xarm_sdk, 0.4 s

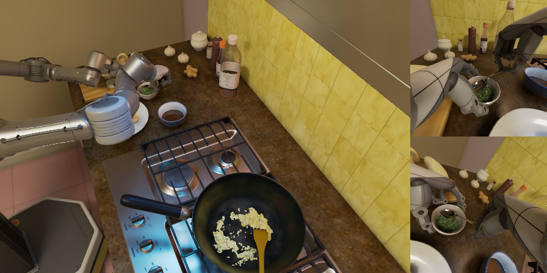R 740 -102 983, 7 5 -100, 92 38 8, 0, tips 19 44 122, 19 60 124, 7 47 74, -11 45 66. L 715 -30 941, 16 -63 -76, -99 -10 -12, 76, tips 11 -5 134, 26 -100 135, 7 -94 135, -11 -47 60. Camera 285 -993 1814, 40 52 -76, 79 -61 1
right.set_servo_cartesian([740.3, -101.5, 982.8, 175.4, -1.1, 112.7])
right.set_gripper_position(0)
right.move_thumb(18.6, 44.2, 121.9)
right.move_index(19.3, 60.5, 123.6)
right.move_middle(7.1, 46.8, 74.4)
right.move_ring(-10.7, 44.5, 66.0)
left.set_servo_cartesian([714.6, -29.7, 941.1, -170.7, -39.8, -90.0])
left.set_gripper_position(620)
left.move_thumb(11.1, -4.8, 134.0)
left.move_index(25.9, -99.7, 135.4)
left.move_middle(6.8, -93.7, 135.3)
left.move_ring(-10.8, -46.6, 60.3)

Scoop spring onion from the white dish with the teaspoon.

right.set_servo_cartesian([740.9, -101.5, 988.7, 175.6, -1.1, 112.7])
right.set_gripper_position(2)
right.move_thumb(18.7, 52.0, 118.4)
right.move_index(20.3, 53.1, 120.2)
right.move_middle(7.1, 47.6, 72.0)
right.move_ring(-10.7, 44.5, 65.0)
left.set_servo_cartesian([714.6, -29.9, 941.5, -170.7, -39.8, -90.0])
left.set_gripper_position(497)
left.move_thumb(11.1, -19.9, 134.0)
left.move_index(24.8, -93.7, 135.9)
left.move_middle(7.3, -86.6, 134.5)
left.move_ring(-10.7, -45.9, 60.6)
